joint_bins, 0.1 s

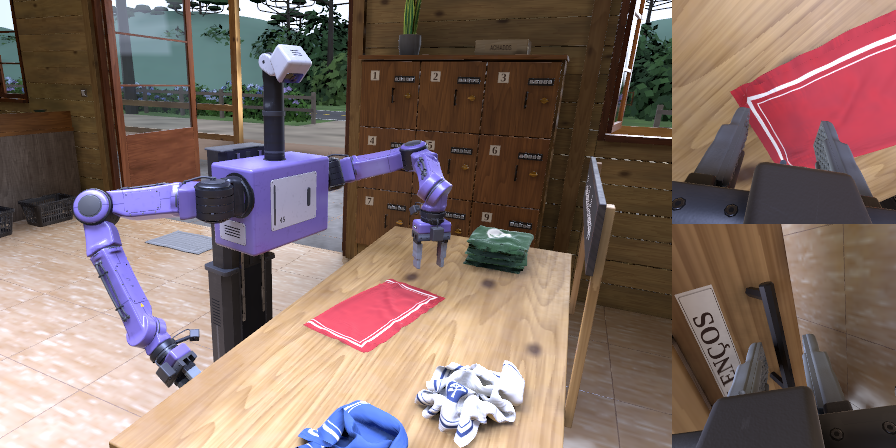R joints 89 141 27 121 26 -20 -66, 218 -425 698, 81 15 -57, -56 -10 -82, 33. L joints 109 40 71 101 -47 -98 48, 500 148 932, 0 0 -100, -64 -77 0, 60. Torso joints 697. Base. Camera 1024 -1007 1414, -57 77 -29, 80 60 2

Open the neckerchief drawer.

132 127 126 127 128 130 127 91 128 128 128 128 128 128 128 162 128 128 128 128
